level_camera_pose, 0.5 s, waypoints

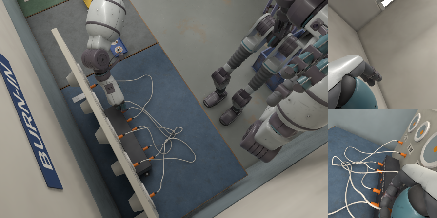R -173 1091 440, 11 99 3, 31 -1 -95, 0, tips 24 50 133, 28 69 135, 9 54 86. L 204 375 179, -79 27 -55, 22 96 15, 119, tips 21 14 152, 30 -130 154, 6 -130 154. Base. Camera 2021, 2 94 35, 100 -2 0
R457773360511599503531499405000t500500500i500500500m500500500 L551594295421527445522596515119t500500500i500500500m500500500 B500500500

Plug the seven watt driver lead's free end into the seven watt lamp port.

R454773358502600500531500405000t501507497i501493496m500500498 B500499500
